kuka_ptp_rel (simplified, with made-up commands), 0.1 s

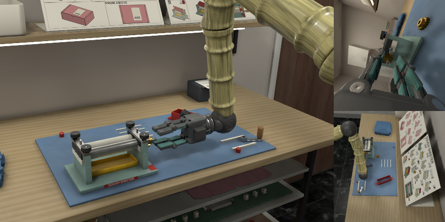R joints 146 55 -66 113 92 -100 95, 369 -729 88, 97 23 -5, -5 -2 -100, 34. Torso joints 605. Base. Camera 653 220 562, -28 -89 -37, -96 29 3

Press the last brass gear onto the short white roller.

PTP_REL {A1 -1.15, A2 -2.54, A3 -0.81, A4 -0.28, A5 0.45, A6 2.87, A7 2.00}
GRIP(40.8)
